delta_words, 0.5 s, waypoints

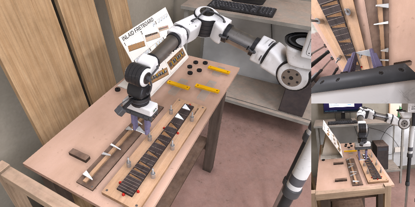R -63 661 699, -1 100 0, -87 -1 49, 38. Base. Camera 753, -1 62 79, 100 2 0

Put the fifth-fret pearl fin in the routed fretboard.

R right 113 down 30 away 77 tipright 1 close 6 B500500500
